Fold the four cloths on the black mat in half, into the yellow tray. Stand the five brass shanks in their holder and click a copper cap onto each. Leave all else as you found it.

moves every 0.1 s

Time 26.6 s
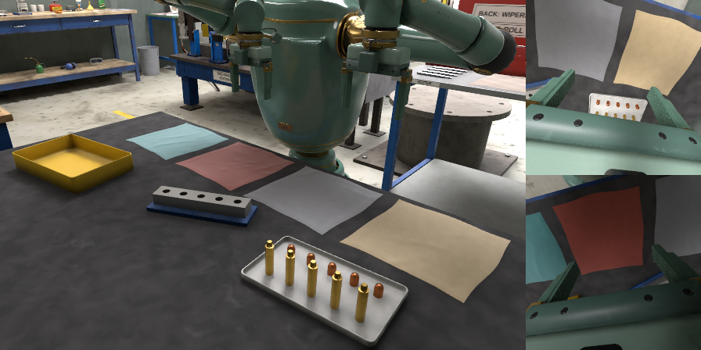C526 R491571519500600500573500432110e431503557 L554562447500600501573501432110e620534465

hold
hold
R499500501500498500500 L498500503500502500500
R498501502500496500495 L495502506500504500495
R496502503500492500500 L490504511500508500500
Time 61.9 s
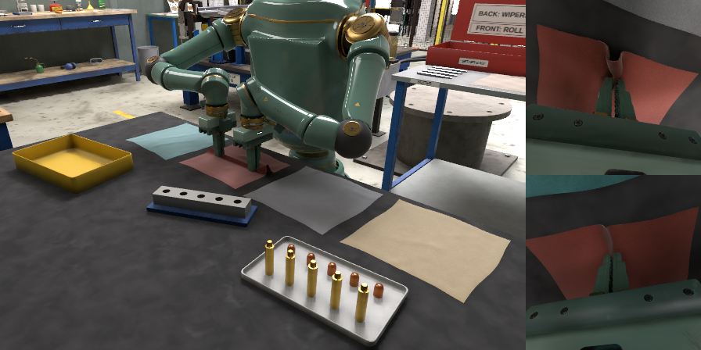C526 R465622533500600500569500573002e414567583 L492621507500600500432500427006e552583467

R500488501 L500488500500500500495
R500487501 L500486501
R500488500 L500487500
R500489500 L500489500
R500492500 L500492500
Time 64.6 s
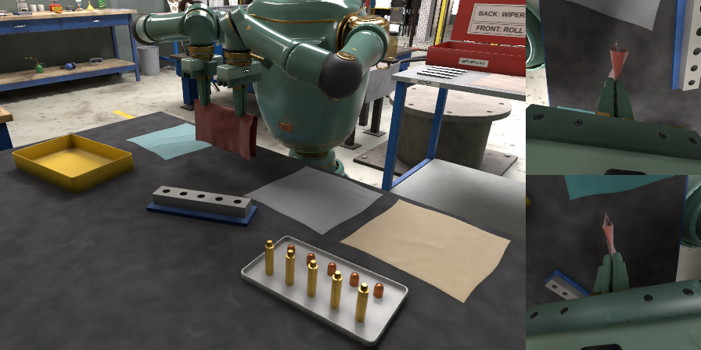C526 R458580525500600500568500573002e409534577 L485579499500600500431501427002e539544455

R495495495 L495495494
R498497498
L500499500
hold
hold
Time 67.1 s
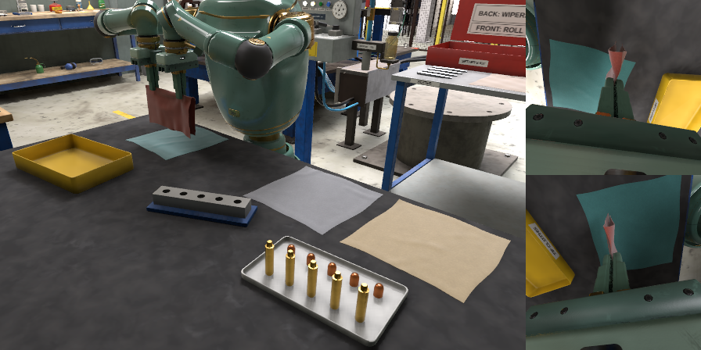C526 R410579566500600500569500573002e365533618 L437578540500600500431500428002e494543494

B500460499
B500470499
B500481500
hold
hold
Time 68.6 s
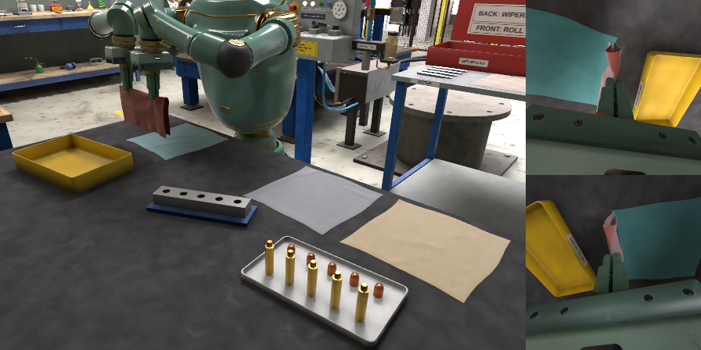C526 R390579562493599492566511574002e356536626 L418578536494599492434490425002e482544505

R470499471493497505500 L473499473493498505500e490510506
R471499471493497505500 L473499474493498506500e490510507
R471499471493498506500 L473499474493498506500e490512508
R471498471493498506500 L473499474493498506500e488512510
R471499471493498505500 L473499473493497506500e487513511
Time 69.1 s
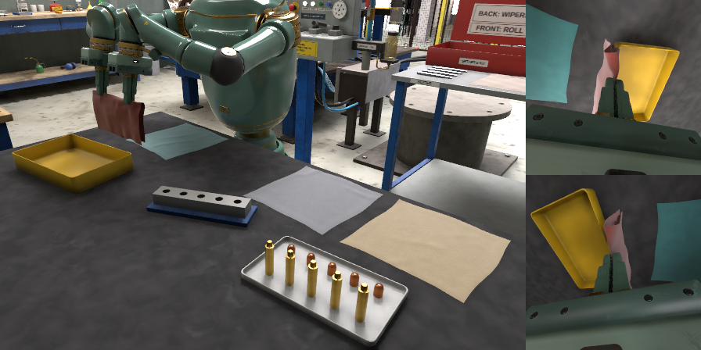C526 R374579546486597481561524575002e358542623 L403578523486597481439476425002e476550509

R471499471492498505500 L473499473493497506500e487513512
R471499471492498506500 L474499474493498506500e486513513
R471498471493498506500 L473498474492498506500e485511514
R471498470493498505500 L473498474492497505500e485508514
R472498470493497505500 L473498474493497506500
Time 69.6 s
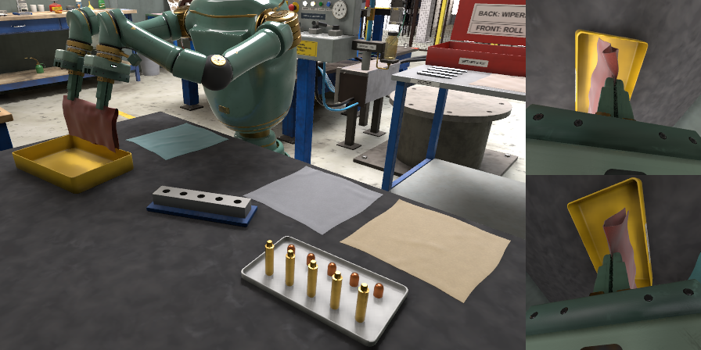C526 R359579531479593469555537574002e361547617 L389578509479593469445463425002e468555516

R471498471492497506500 L473498473493498506500
R471498471492498506500 L473498473492498506500
R472499471493498505500 L473498473492498506500
R473502470493498505500 L474501473493498506500
R475506471493498505500 L476506474493499506500
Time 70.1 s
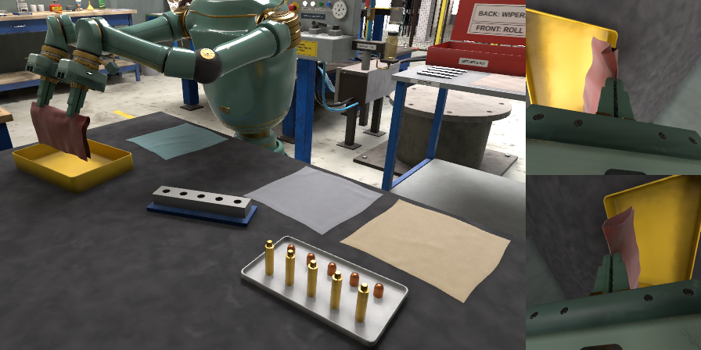C526 R344580516473587459549549572002e367548609 L375579495473587458452450428002e461552521

R480512475494499505500 L481511477494500505500
R485515480495500504500 L485515481495500504500
R491513486496500503500 L490513487497500503500
R495508492497500502500 L495508492498500502500
R499503497 L498502497
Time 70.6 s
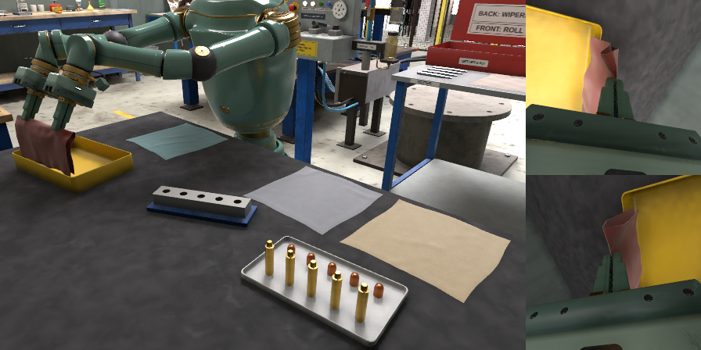C526 R338586508469583453545556569002e373549603 L369585487469583453454444431002e458551524

R500500499 L500500499
hold
hold
hold
hold
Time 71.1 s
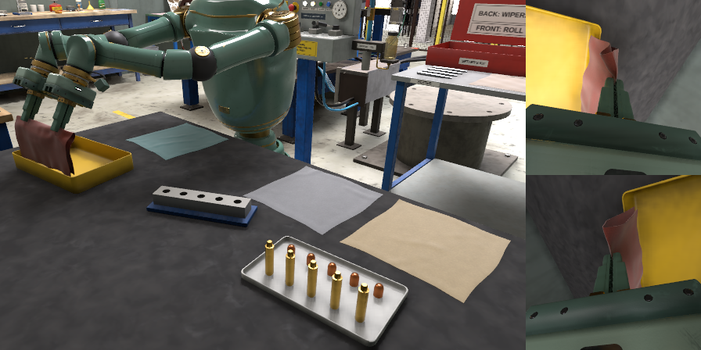C526 R338586508469583453545556569002e373549603 L369585487469583453454444431002e458551524

L500499501
L500499502
hold
hold
hold
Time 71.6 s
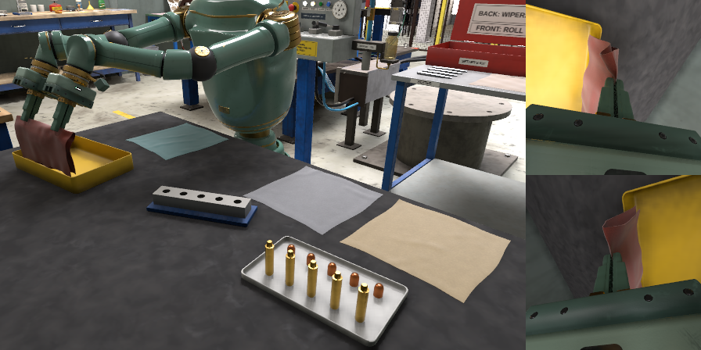C526 R338586508469583453545556569002e373549603 L369585487469583453454444431002e458551525

hold
hold
hold
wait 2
R501501501 L500501501
R500503501 L500503501
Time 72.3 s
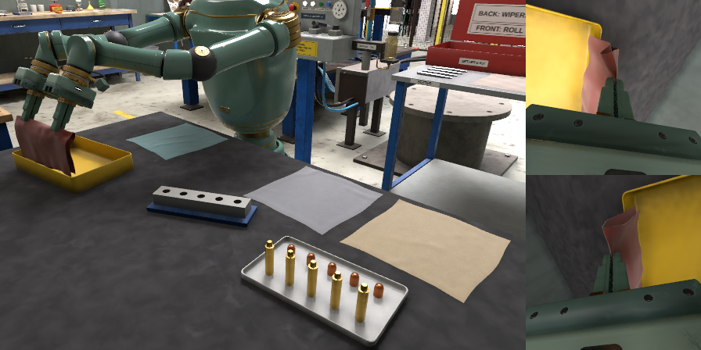C526 R338587508469583453545556569002e373549603 L369585487469583453454444431002e457551525

R500507502 L501507502
R500511503 L501511503
R500514504 L501515504
R501515506 L501515506
R504514509500500499500 L504514509
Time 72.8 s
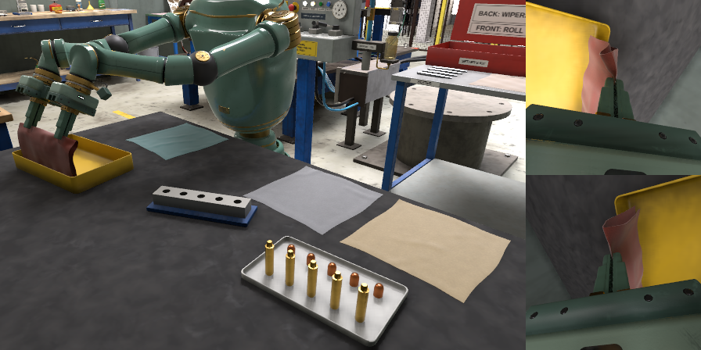C526 R338593509469583453545556569002e372553605 L369592489469583453454444431002e458554525

R506512511 L507512511501500500500
R508511512501500499500 L508511512502500499500
R508511513502500499500 L508511513502500498500
R508511513503500498500 L509511513502500498500
R508511513504500497500 L509512513503500498500
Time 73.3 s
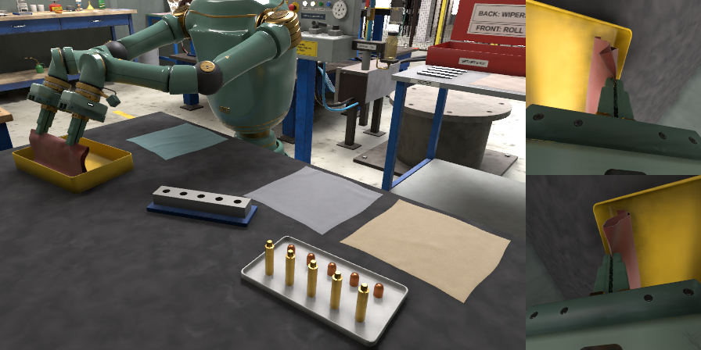C526 R341599516471584455547554570002e369559611 L373598495470584455453446430002e462561524

R509512512504500497500 L509512512504500498500
R508513512504500498500 L508513512504500497500
R508512512504500498500 L508513513504500497500
R508512513504500497500 L508513513504500497500
R508513512504500497500 L508512512504500498500
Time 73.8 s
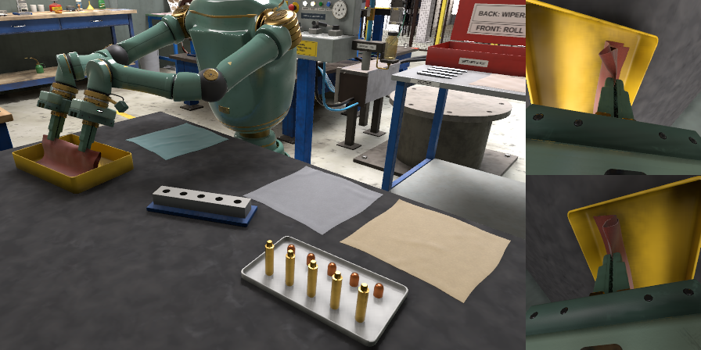C526 R346606522475589461549546574002e368562615 L377605502474588461451453426002e464566524

R508513512504500498500 L508513512504500497500e504505499
R508513512504500497500 L508513512504500497500
R508513513505500496500 L508513512505500496500
R509513512506500496500 L509513512507500496500
R508513512507500496500 L509513512507500495500
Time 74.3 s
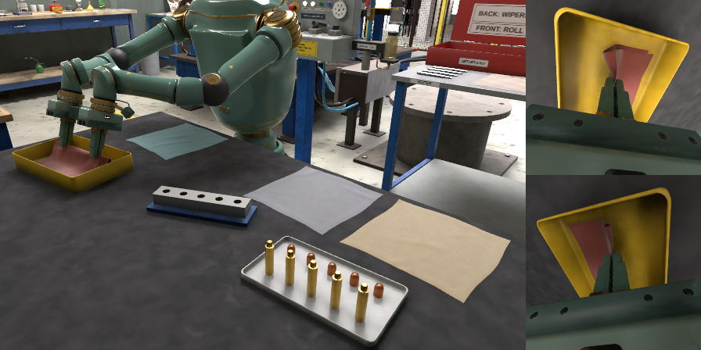C526 R350613528480593469552537577002e367565617 L381612508480593469448463423002e465569525

R508512510507500495500 L508512511507500495500
R507510509507500496500 L506511510506500496500
R505507507505500497500 L504508507505500497500
R503504505503500498500 L503505505
R501502503
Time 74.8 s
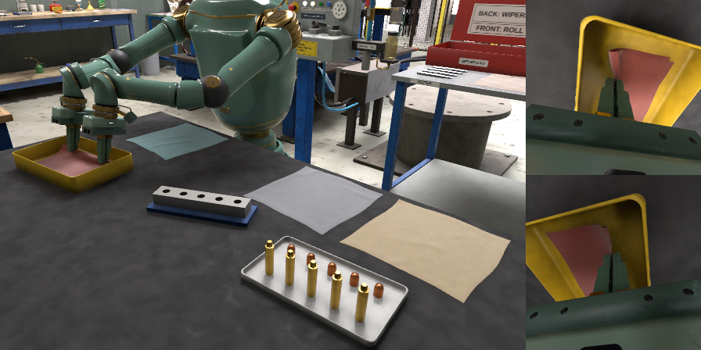C526 R353618532486597478554526580002e369566616 L384617512486597478446474420002e465570526

hold
hold
hold
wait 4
R500499501500500500514 L501499500500500500514
hold
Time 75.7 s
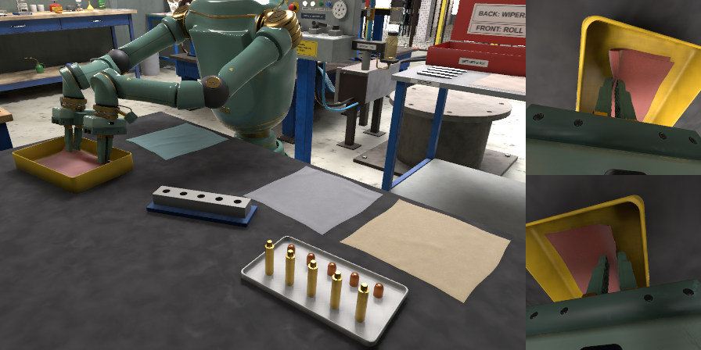C526 R353619533486597478554526580016e369566616 L384617512485596478446474420017e465570526

hold
hold
R501498501 L500498501
R501495501 L501495502501500499500
R502491502501499500500 L502491503502499499500
R502487503502499499500 L502488504502499499500
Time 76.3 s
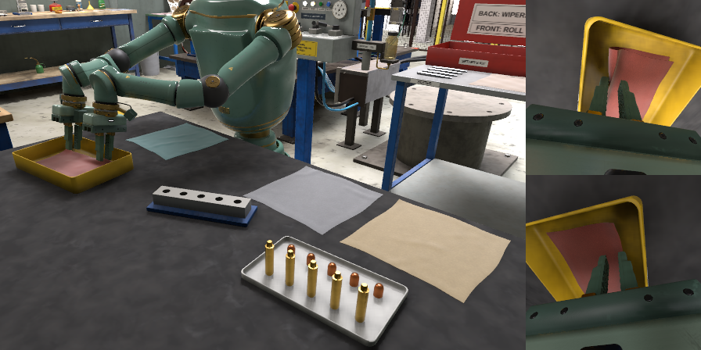C526 R353616533486597479553525581016e368565616 L385615513487597480447476419016e465570526

R502485503502500499500 L502486503502500499500
R501485503502500499500 L502484503502500499500
R502485502502500499500 L501484502502500499500
R502484501502500499500 L501484501502500499500
R501486501 L501486501
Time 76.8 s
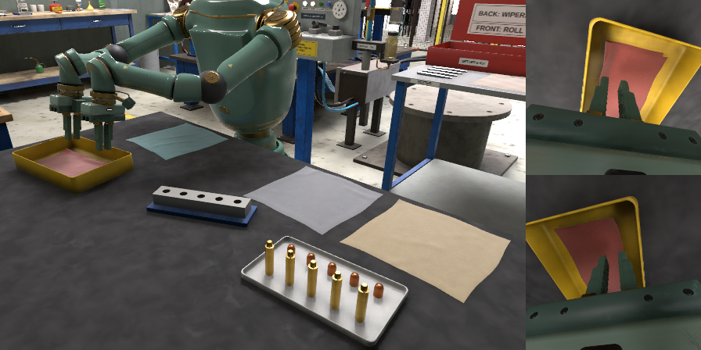C526 R354608534488598482554521582016e367561615 L385607514488598483446480418016e464567525

R501489501501500499500 L501489501501500499500
R501493501501500499500 L500493501
hold
hold
hold
R502496503 L503496503500500499500
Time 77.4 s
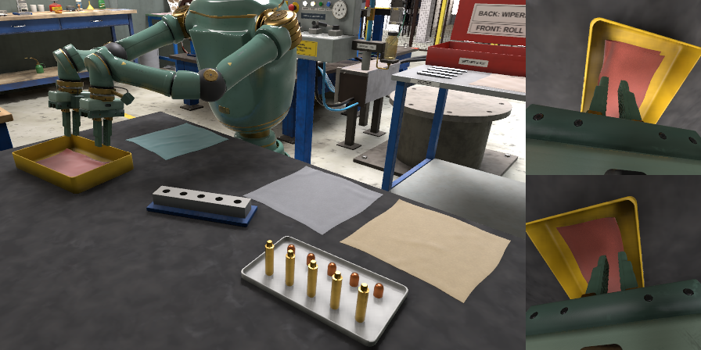C526 R354606534489598483554520582016e367560614 L385605514489598484446480418016e463565525

R504492507501500499505 L505493507501500499505
R509487514502500499500e492492509 L510487513502500499500
R515484519503500498503e489491512 L515484519503500498503
R522485525504501498500 L522485524503501497500
R528490529504502498503 L527490526503502497503
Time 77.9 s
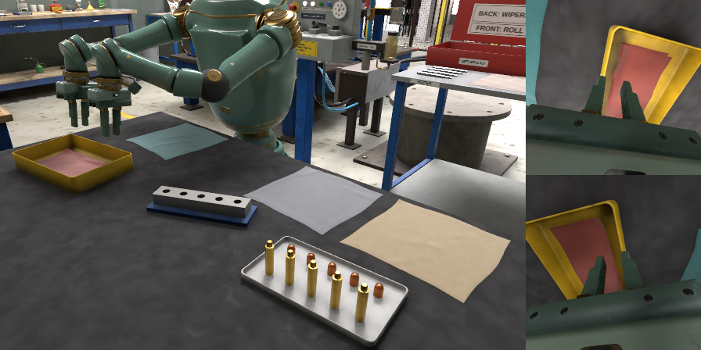C526 R360600542491599487555516582024e362557620 L391599521491599487445484418024e466566522

R533494530503503497500 L530495526503502497500
R535498529503503497500 L532499526503503497500
R535501529503503498500 L533501526503503497500
R535501529503503498505 L533501526503503497505
R535501529503503497500 L532500525503503498500
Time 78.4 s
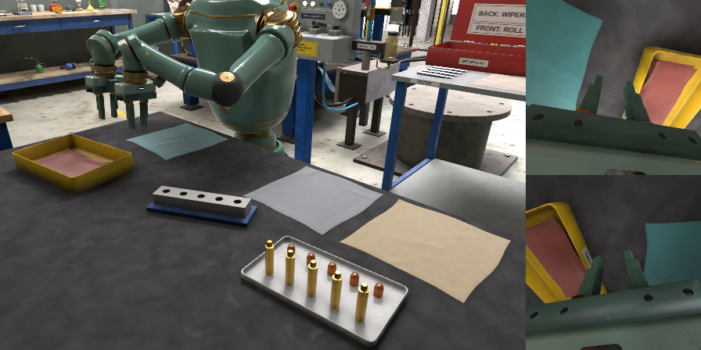C526 R377599557494599491560511579032e357555628 L407598534494599491440489420032e476565514

R535501529503503497500 L532500525503503498500
R535501528503503498500 L532501525503503497500e514498491
R535500528503503498505e498497503 L533501525503503497505e513498493
R535500528503503498500e499498502 L533501526503503497500e512498493
R535501529503503498500 L532500525503503497500
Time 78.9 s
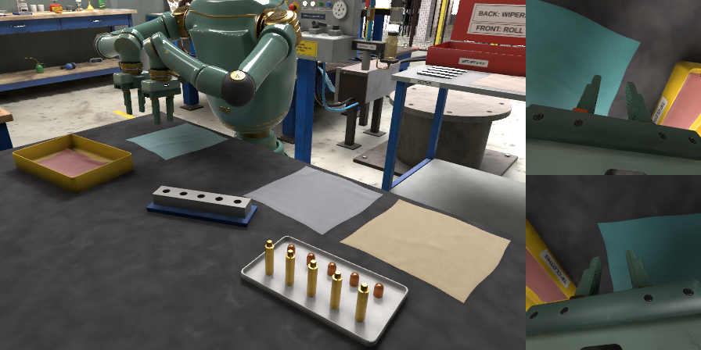C526 R395600571496600496564506576037e356553631 L424599547497600496436494423037e484564510

R535502529503503497500 L532501525503503497500
R534503528503503497504 L531502524503503498504
R529508523503503498500 L526508521502503498500e508507500
R522513517 L520514516502502498500
R512514509501501499500 L511515509
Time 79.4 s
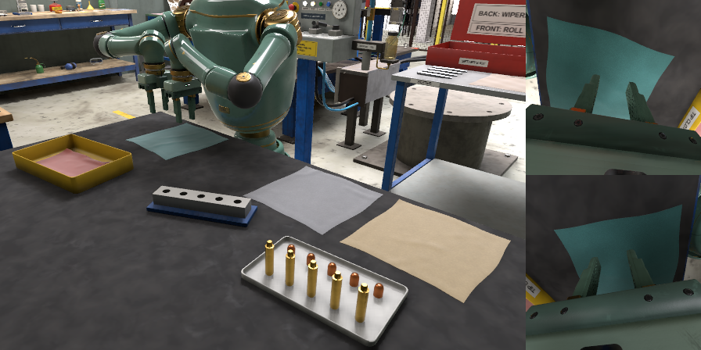C526 R410603583499600500568501573041e356553630 L438602558500600499432499427041e488566508

R505512503 L504512503
R501506500
L500502500
R500500501
hold
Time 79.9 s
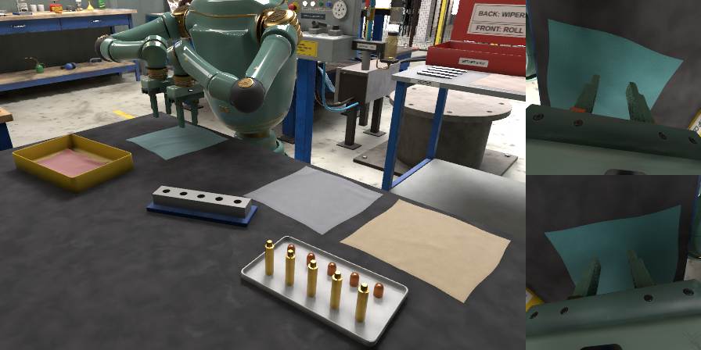C526 R412606584500600500568500573041e357556630 L439605558500600500432500427041e490569509

hold
R500502500 L501502500
R501505499 L501505500
R501511499e503513501 L502511500
R502516499 L502516499500501500500
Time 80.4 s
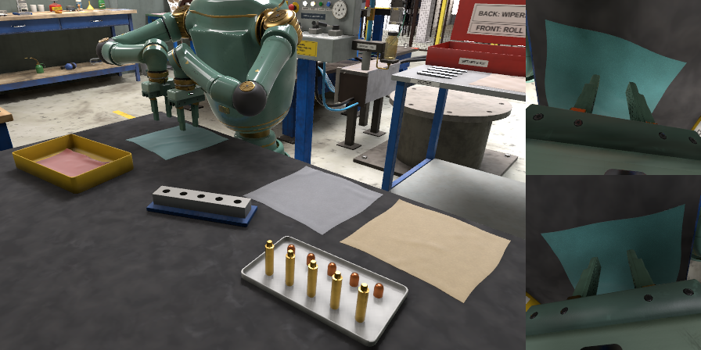C526 R412610584500600500568500573041e358558631 L439609558500600500432500427041e491571510

R501521498 L502520499
R502522498 L502522499e512523511
R502521499 L502521500e512523512
R502519498 L502518500
R501514498 L501513500
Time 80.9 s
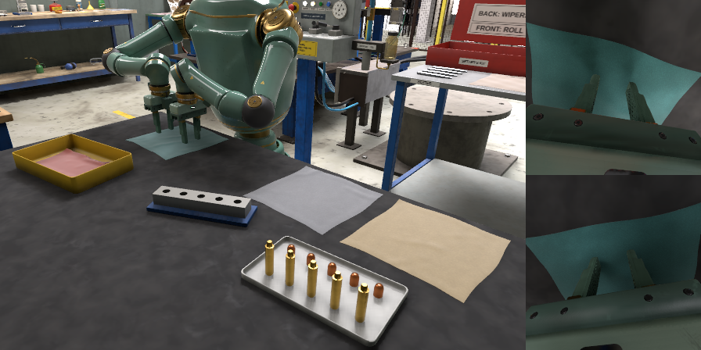C526 R413621583500600500568500573041e360567632 L440619558501600500432501427041e496581515

R501508499 L501508500
L501503500
hold
L500500500
hold
R500500501
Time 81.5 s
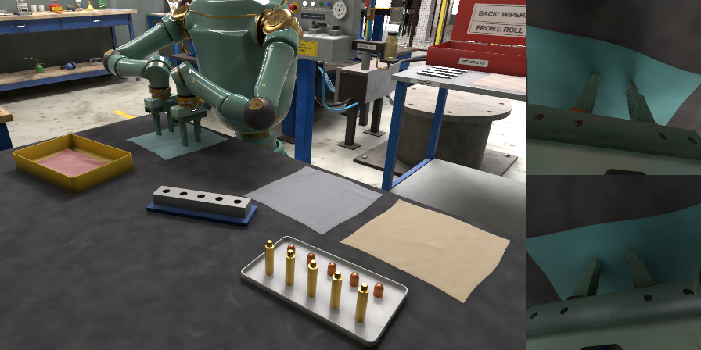C526 R413622583500600500568500573041e361569633 L440621558500600500432500427041e498583516

R500501501 L500500500
R500502500 L500502500
R500502500 L500503501
R501502500 L501502501
R501502501 L501502501
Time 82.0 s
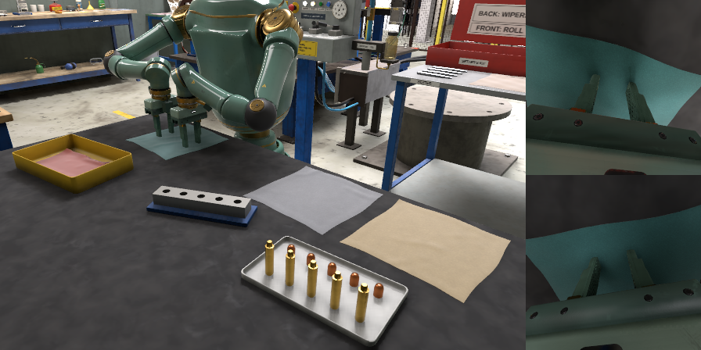C526 R413623583500600500568500573041e361569633 L440622558500600500432500427041e498584516

R500502500 L501502500
R500503500 L500503500
hold
R500502500
R500502500500500500490 L500503500500500500490
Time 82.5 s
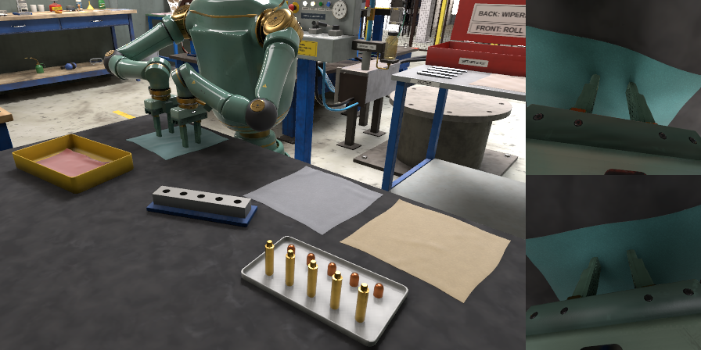C526 R413623583500600500568500573041e361569633 L440622558500600500432500427041e498584517

R500502500499500500490 L500502500500500500490
R500502500499500500494 L501502500500500500497
hold
L500502500500500500497
L500502500500500500490
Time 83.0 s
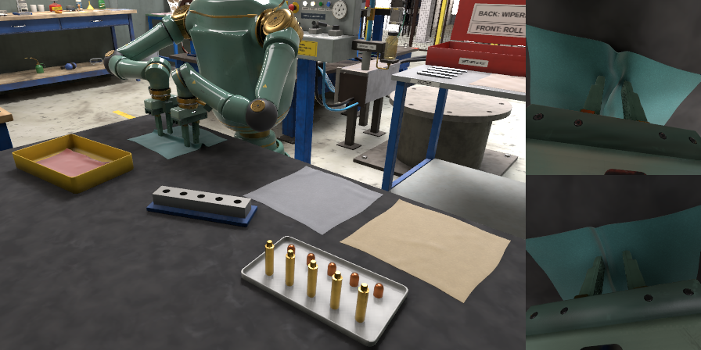C526 R413623583500600500568500573029e361570633 L440622558500600500431500427019e498584516

R500502500500500500490 L500502500500500500490
R500502500500500500490 L501503500
R500502500500500500497 L501502500500500499497
hold
R500502500500500500497
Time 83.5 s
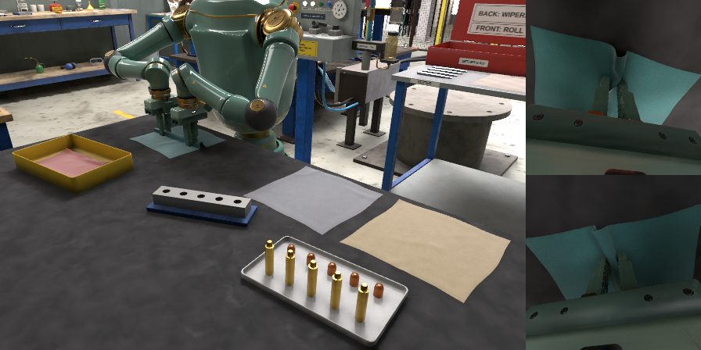C526 R413623583500600500568500573013e361569633 L440622558500600501431501427014e498584516

R500502501500500500492
R500502501500500500493 L500503500500500500493
R500502500500500500495 L500503500500500500493
R500502500500500500495
R500502500500500500495 L501502500
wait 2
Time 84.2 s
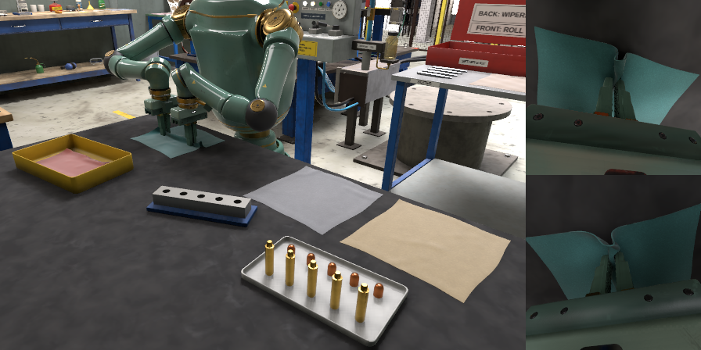C526 R413623583500600500568500573009e361569633 L440622558500600501431500427006e498584516

hold
hold
L500503500
hold
hold
L500502500
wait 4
L501503500
hold
L500502500
R500503501
hold
R499502500
L501503500
hold
R500502501
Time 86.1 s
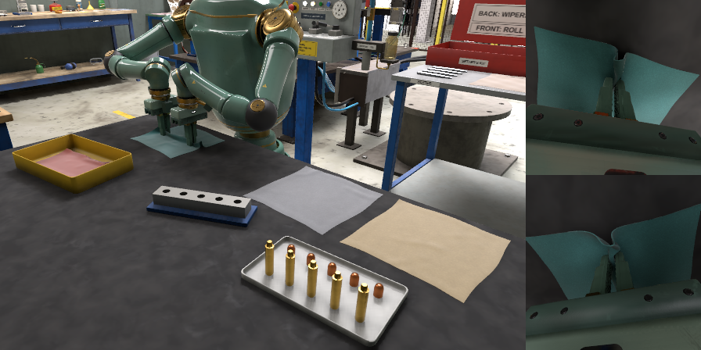C526 R413623583501600500568500573009e361569633 L440622558500600501431500427006e498584516

L500502500
R500503501
hold
L501503500
R500502500
hold
hold
L501502500
hold
hold
L500503500
hold
R500503501
hold
R500502501 L501502500
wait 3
L500503500
R500503500
hold
hold
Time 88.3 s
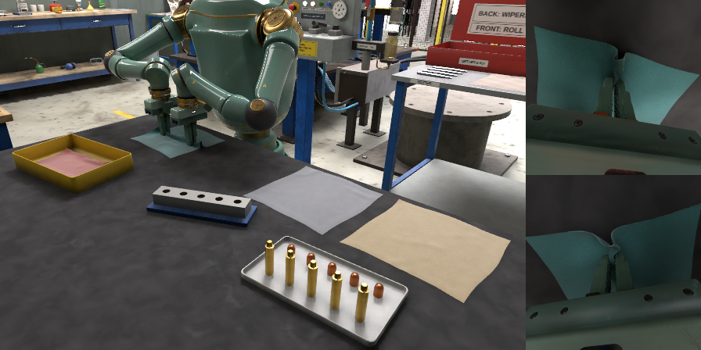C526 R413623583500600500568500573009e361569633 L440622558500600501431500427006e498584516

R500502501 L501502500
hold
hold
L501503500
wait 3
R500501500 L500501500
R500499501 L500498500
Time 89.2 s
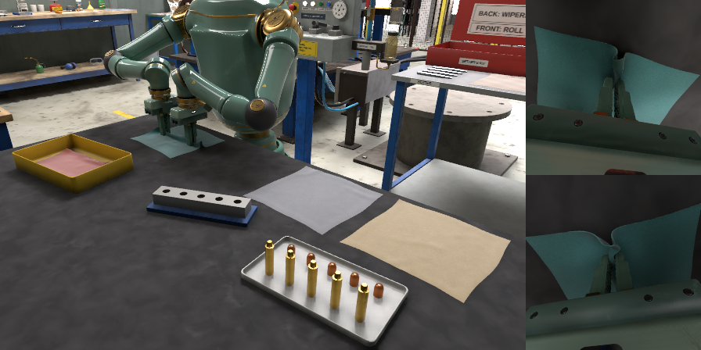C526 R413623583501600500568500573009e361569633 L440622558500600501431500427005e498584516

R500494501 L501494500
R500489501 L501489500499500500495
R500483500 L500483500
R500480500 L500479500500500500500
R500475500 L500475500
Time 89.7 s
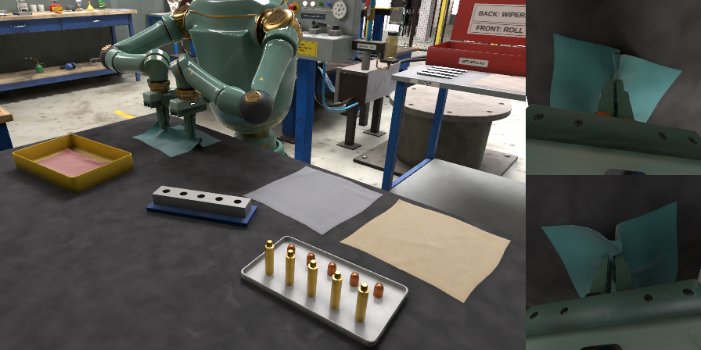C526 R412616583501600500568500573008e360564632 L440614558500600500431500427002e495578513

R500472501500500501500 L500472501
R500469501 L500469501e488475490
R501467501 L500467500
R501466501e496474494 L500466500
R500466500 L499465500
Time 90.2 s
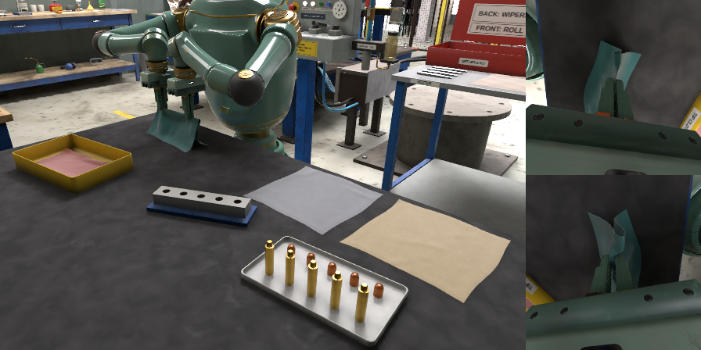C526 R413599583500600499569500573008e357551628 L440597557500600500431500427002e489563507

R497467498 L497466498501500500500
R495469494 L495468495
R491472490 L491472490
R489476488 L488476487e496483497
R488481487 L487481487
